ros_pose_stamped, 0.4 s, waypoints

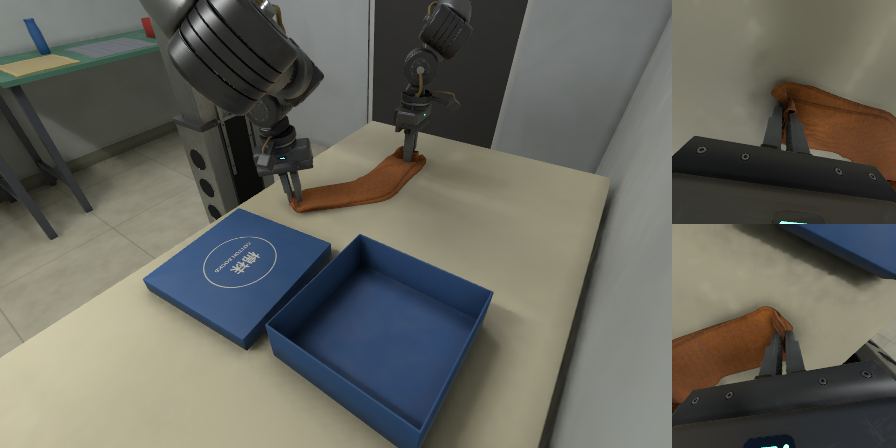R 243 -117 15, 8 7 -99, -77 -62 -11, 7. L 371 175 16, 1 -11 -99, 9 -99 11, 8. Base. Camera 701 -571 443, -48 62 -63, 81 58 -4
right_pose: {position: {x: 0.2427, y: -0.1166, z: 0.0152}, orientation: {x: -0.901, y: 0.431, z: -0.023, w: 0.049}}
right_gripper: {position: 0.0068}
left_pose: {position: {x: 0.3708, y: 0.1753, z: 0.0156}, orientation: {x: 0.998, y: 0.047, z: 0.004, w: 0.053}}
left_gripper: {position: 0.0077}
base: {forward: 0.0000, left: 0.0000, turn_left: 0.000}

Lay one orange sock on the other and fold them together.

right_pose: {position: {x: 0.2496, y: -0.1120, z: 0.0143}, orientation: {x: -0.900, y: 0.432, z: -0.023, w: 0.048}}
right_gripper: {position: 0.0075}
left_pose: {position: {x: 0.3721, y: 0.1666, z: 0.0136}, orientation: {x: 0.998, y: 0.047, z: 0.000, w: 0.052}}
left_gripper: {position: 0.0047}
base: {forward: -0.0001, left: 0.0000, turn_left: 0.000}
